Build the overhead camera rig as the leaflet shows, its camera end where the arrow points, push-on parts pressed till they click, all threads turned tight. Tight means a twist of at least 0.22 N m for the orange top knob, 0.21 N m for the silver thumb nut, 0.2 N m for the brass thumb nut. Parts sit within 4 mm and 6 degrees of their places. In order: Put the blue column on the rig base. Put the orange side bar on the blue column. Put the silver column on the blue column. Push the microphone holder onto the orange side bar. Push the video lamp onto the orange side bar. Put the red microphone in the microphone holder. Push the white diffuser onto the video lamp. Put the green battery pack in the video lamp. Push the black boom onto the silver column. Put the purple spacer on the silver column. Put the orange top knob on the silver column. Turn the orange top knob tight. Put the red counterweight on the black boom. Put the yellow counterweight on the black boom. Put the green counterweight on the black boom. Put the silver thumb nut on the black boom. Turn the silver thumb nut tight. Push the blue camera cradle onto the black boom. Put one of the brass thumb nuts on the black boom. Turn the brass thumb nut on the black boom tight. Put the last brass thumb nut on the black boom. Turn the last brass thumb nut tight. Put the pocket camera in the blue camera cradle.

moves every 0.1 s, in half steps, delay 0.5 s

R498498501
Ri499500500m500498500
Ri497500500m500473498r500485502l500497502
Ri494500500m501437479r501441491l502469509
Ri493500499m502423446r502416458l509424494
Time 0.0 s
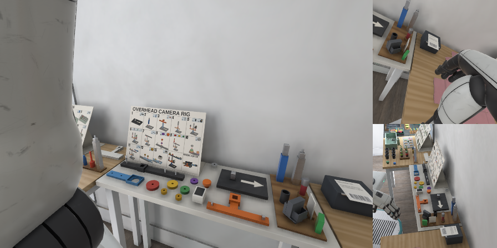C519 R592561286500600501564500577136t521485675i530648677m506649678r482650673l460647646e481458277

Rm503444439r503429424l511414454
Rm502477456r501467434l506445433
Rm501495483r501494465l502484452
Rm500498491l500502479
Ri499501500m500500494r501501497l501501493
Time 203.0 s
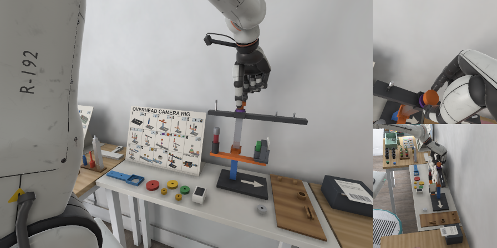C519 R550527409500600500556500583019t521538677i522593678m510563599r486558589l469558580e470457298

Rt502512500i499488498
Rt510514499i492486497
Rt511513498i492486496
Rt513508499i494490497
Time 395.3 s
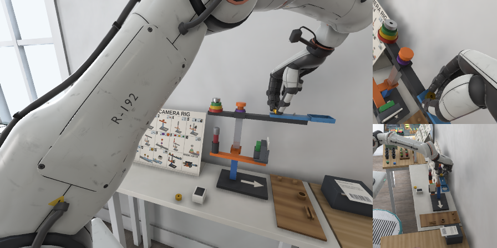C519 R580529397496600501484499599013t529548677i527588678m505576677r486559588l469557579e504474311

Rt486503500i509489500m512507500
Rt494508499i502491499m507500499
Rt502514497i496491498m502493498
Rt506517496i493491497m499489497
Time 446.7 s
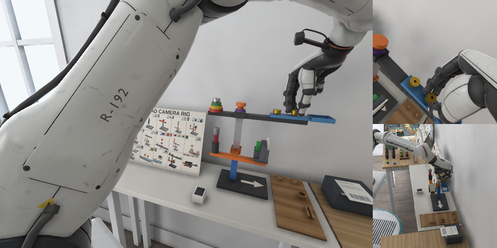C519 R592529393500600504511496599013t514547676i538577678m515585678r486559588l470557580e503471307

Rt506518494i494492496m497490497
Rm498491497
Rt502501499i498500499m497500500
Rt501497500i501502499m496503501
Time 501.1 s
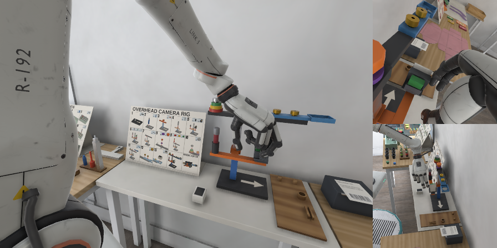C519 R553560378507599515590500457055t521528677i534605678m509605678r486557593l470556585e466456297

R495498484
R484506477
R470518475498500501500
R455536485497498502500
R438554503494496502500
R430568514491494505500
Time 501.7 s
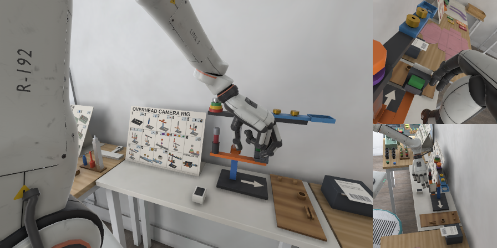C519 R553560378507599515590500457055t521528677i534606678m509605678r486557593l470556585e466456297

R429570520491494505500
R429570520491496505500
R428570518492496506500
R428570518492494506500
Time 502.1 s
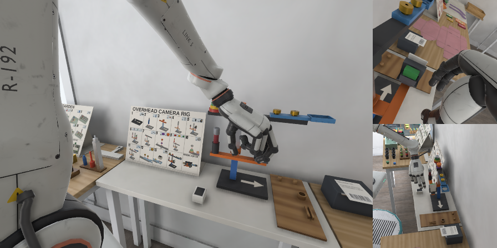C519 R547564374507599514590500457055t521528677i534604678m509605678r486557593l470556585e464455294

R431570519492494506500
R437566517494494505500
R451552513497496505500
R467538506497498505500
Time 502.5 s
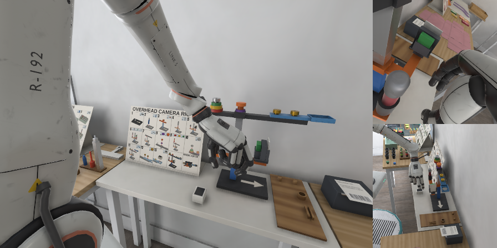C519 R531579378505600507592499460055t521528677i534604678m509605678r486557593l470556585e465457302

R482526504
R493518501
hold
hold
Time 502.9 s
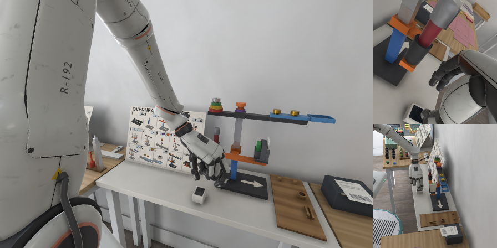C519 R518593381502600501593499464055t521528677i534604678m509605678r486557593l470556585e465461314

R500498497
hold
hold
hold
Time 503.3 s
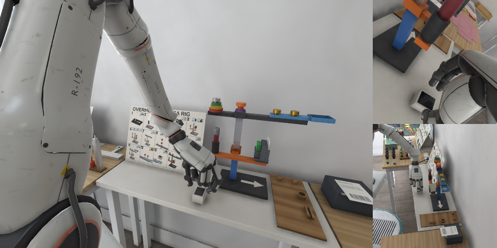C519 R511601383500600499594499465055t521528677i534604678m509605678r486557593l470556585e464463319

R502498499
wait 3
R500514497
R502530496500498500500
R502532496
R500522497
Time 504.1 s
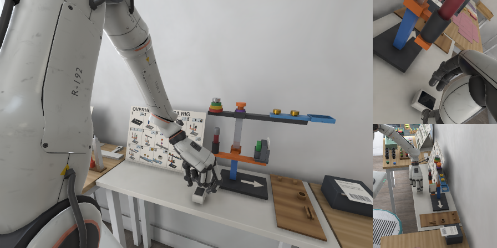C519 R511601383500600499594500465055t521528677i534604678m509605678r486557593l470556585e464463319

R499518498
R499512498
hold
R500500497
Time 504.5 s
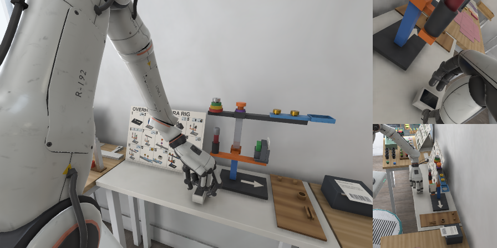C519 R511605382500600499594500466055t521528677i534604678m509605678r486557593l470556585e465464321

hold
hold
Rt500506500i500494500m500495500
hold
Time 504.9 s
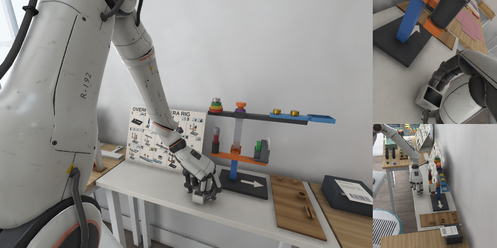C519 R511609383500600499594500466055t521528677i534604678m509605678r486557593l470556585e466465324

Ri500493500m500495500
Rt500504500i500493500m500495500
Rt500504500i500493500m500495500
Rt500505500i500493500m500495500
Rt501500500i500499499m500499500
Rt501507498i499495498m500498499r500500499l501500499
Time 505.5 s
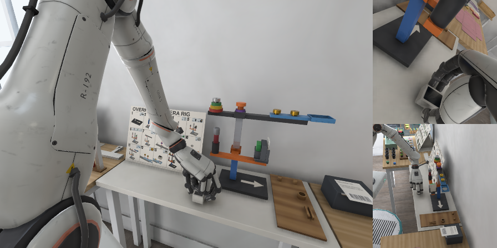C519 R511609382500600499594500466046t521533677i534600678m509601678r486557593l470556585e466466324

Rt502515497i499492498m500495498r500500496l501500496
Rt502520495i498489497m500492497
R502494499r500500496l501501496
R502484499i498489497m499492497r500500496l501501496
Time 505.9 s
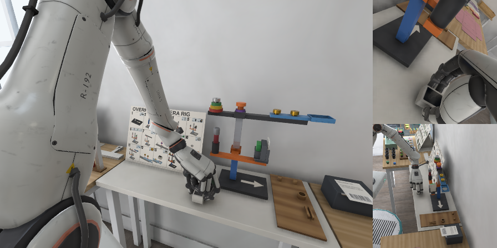C519 R511609382500600499594500466039t521535677i534595679m509596678r486557593l470556585e466465324

R502470496500498500500r500500496
R505456491500496500500r500501496l500501497
R512436480499492498500r499501496l500501497
R521418468499486498500
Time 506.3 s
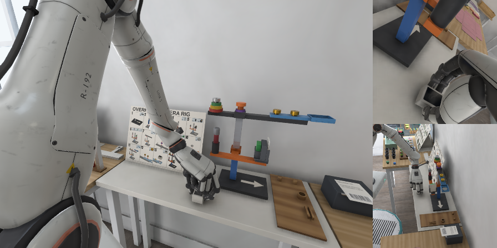C519 R511609382500600499594500466037t521536677i534594678m509595678r486557591l470556582e466466324

R528404461499482498500r499501497l500501497
R531402458499480498500
R531404458499480498500r500502498l500501498
R531404458499480498500
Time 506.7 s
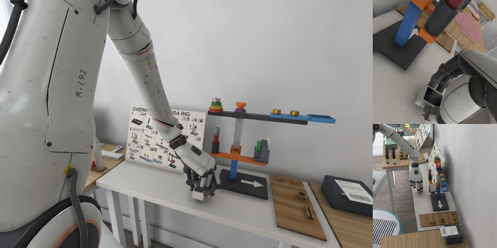C519 R512604382500600499595500467037t521536676i533594678m509595677r486557585l470557577e465463320

R531402458499480498500
R531404458498480497500r499502498l500500499
R539408462498478497500
R551412468498474497500
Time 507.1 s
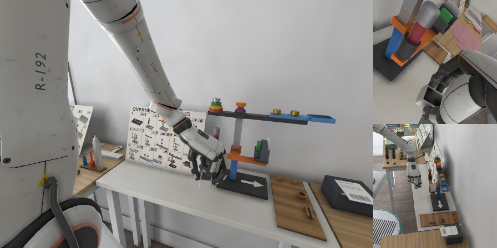C519 R516587376501600499597499478037t521536676i533594678m509595677r486558582l469558574e462456299

R563422476498468497500
R570434486498466497500
R573446493499466496500
R577456498498464494500
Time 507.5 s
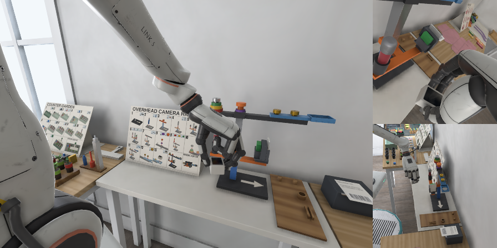C519 R524564366502600499600498495037t521536676i533594678m509595677r486560580l469559573e455455277

R577462501499464493500
R578462502501464494500
R577462501501466494500
R575464502501468494500
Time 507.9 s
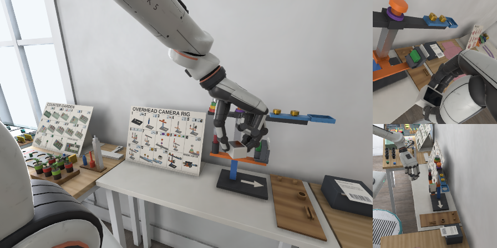C519 R535549361503600498599497515037t521536676i533594678m509595677r485561579l468559572e447456268

R574466503502468496500
R579466509502466496500
R583466519502466496500
R586468529502464496500
